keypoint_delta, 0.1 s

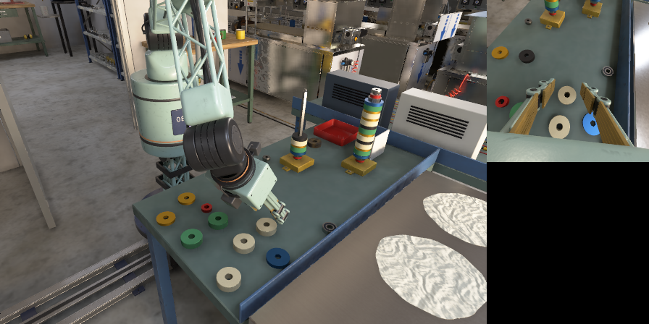R 73 541 649, 35 81 46, 79 1 -62, 71. Camera 609, 1 52 85, 100 -2 0

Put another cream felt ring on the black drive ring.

R499502496500503496500501496
